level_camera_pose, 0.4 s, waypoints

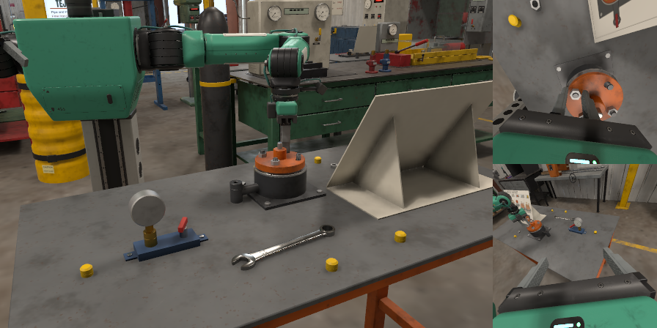R -542 90 902, 75 53 -40, -50 4 -87, 110. L 92 320 997, 0 100 -1, 0 -1 -100, 27. Base. Camera 426, -1 35 94, 100 2 0
R364522476575553460450504413110 L523580499500600499500499400027 B500500500

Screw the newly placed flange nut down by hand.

R364523476575553460450504413110 L523580499500600499554499416013
